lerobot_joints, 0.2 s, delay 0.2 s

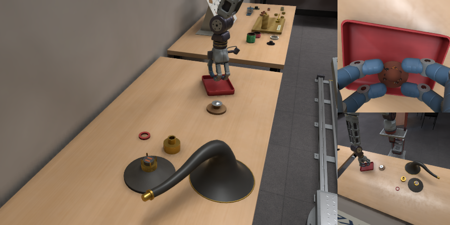R joints 16 54 103 0 23 -142, 735 -148 46, 0 0 -100, -59 81 0, 22, tips 18 -20 131, 18 18 130, -18 17 130, -18 -18 130. Torso joints 534. Camera 477 1095 677, 31 -78 -54, -93 -36 -2
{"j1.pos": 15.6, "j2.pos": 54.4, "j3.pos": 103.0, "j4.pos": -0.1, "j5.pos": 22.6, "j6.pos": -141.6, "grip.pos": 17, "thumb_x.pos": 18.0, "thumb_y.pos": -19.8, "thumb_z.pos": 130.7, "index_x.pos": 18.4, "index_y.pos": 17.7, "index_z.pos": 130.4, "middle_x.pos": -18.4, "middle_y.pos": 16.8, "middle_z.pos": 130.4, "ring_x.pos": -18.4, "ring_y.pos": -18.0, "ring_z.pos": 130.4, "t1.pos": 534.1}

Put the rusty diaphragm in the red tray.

{"j1.pos": 15.7, "j2.pos": 56.5, "j3.pos": 102.2, "j4.pos": -0.7, "j5.pos": 21.3, "j6.pos": -141.1, "grip.pos": 5, "thumb_x.pos": 18.0, "thumb_y.pos": -16.5, "thumb_z.pos": 129.1, "index_x.pos": 18.4, "index_y.pos": 11.5, "index_z.pos": 127.8, "middle_x.pos": -18.4, "middle_y.pos": 10.8, "middle_z.pos": 127.7, "ring_x.pos": -18.4, "ring_y.pos": -11.5, "ring_z.pos": 127.7, "t1.pos": 534.1}
